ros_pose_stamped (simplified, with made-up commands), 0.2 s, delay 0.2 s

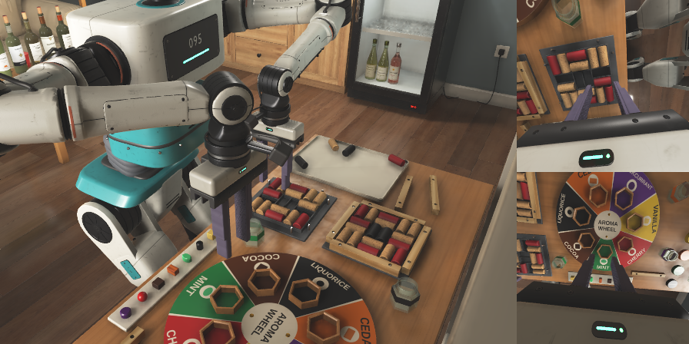R 400 -300 167, 0 0 -100, -17 -99 0, 40. L 316 46 54, 0 0 -100, -99 11 0, 52. Base. Camera 688 -773 668, -38 75 -55, 89 45 -1
right_pose: {position: {x: 0.4001, y: -0.3003, z: 0.1674}, orientation: {x: 0.996, y: -0.085, z: 0.000, w: 0.002}}
right_gripper: {position: 0.0395}
left_pose: {position: {x: 0.3165, y: 0.0460, z: 0.0545}, orientation: {x: -0.668, y: 0.744, z: -0.001, w: 0.001}}
left_gripper: {position: 0.0519}
base: {forward: 0.0000, left: 0.0000, turn_left: 0.000}

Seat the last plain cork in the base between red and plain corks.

right_pose: {position: {x: 0.4003, y: -0.3001, z: 0.1667}, orientation: {x: 0.996, y: -0.085, z: 0.000, w: 0.002}}
left_pose: {position: {x: 0.3323, y: 0.1268, z: 0.0654}, orientation: {x: -0.581, y: 0.814, z: 0.001, w: 0.000}}
